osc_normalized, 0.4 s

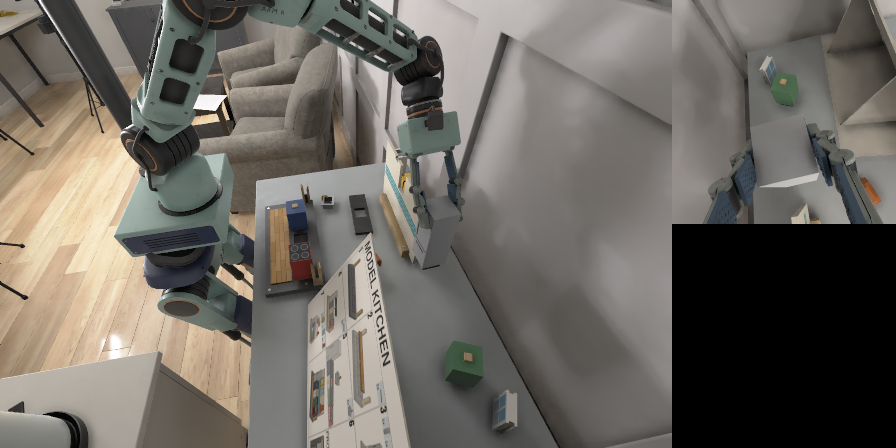R 557 -224 269, 6 -63 -78, -100 -7 -1, 53. Base. Camera 314 -602 698, 7 68 -73, 99 -16 -5

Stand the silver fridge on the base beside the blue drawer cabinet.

[-0.486, 0.356, 0.083, 0.002, 0.003, -0.033, 0.37, 0.000, 0.000, 0.000]
